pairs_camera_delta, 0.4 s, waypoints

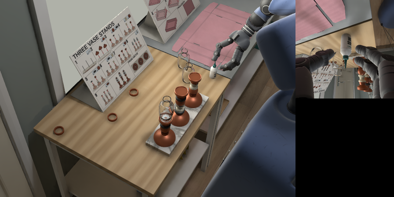R 346 -174 1938, -62 73 29, 48 64 -60, 48, tips 0 -36 177, 15 34 178, -15 35 178. Base. Camera 1399, 1 -67 -74

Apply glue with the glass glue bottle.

position x=-23 y=+31 z=+17 rotation rx=+0.1 ry=+0.0 rz=+0.1 grip=-8 thumb thumb_x=+0 thumb_y=+4 thumb_z=-1 index index_x=+0 index_y=-4 index_z=-1 middle middle_x=+0 middle_y=-4 middle_z=-1 | base forward=+0 left=+0 turn_left=+0.0
